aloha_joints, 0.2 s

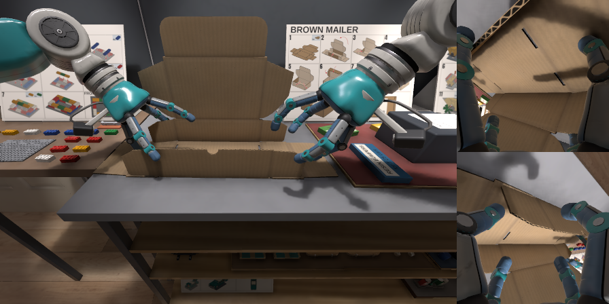R joints 60 60 -67 116 83 -50 -14, 418 -124 84, 12 55 -82, 15 81 57, 81, tips 0 -47 123, 47 0 123, 0 47 123, -47 0 123. L joints 47 43 -44 92 87 -72 -40, 481 141 54, 0 -58 -82, -14 81 -57, 126, tips 0 67 124, 78 0 120, 0 -74 123, -76 0 121. Torso joints 432. Base. Head 0 36. Camera 162 0 241, 81 0 -58, 0 -100 0
[0.812, 0.758, -0.764, 1.600, 1.516, -1.250, -0.695, 1.00, 0.000, 0.067, 0.124, 0.078, 0.000, 0.120, 0.000, -0.074, 0.123, -0.076, 0.000, 0.121, 1.040, 1.040, -1.176, 2.029, 1.448, -0.874, -0.251, 0.64, 0.000, -0.047, 0.123, 0.047, 0.000, 0.123, 0.000, 0.047, 0.123, -0.047, 0.000, 0.123, 0.432, 0.000, 0.000, 0.000, 0.001, 0.620]

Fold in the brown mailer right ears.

[0.785, 0.741, -0.761, 1.565, 1.524, -1.218, -0.742, 1.00, 0.000, 0.074, 0.122, 0.073, 0.000, 0.122, 0.000, -0.074, 0.123, -0.073, 0.000, 0.123, 1.042, 1.036, -1.176, 2.020, 1.454, -0.876, -0.257, 0.65, 0.000, -0.048, 0.123, 0.047, 0.000, 0.124, 0.000, 0.047, 0.124, -0.047, 0.000, 0.124, 0.432, 0.000, 0.000, 0.000, 0.002, 0.619]
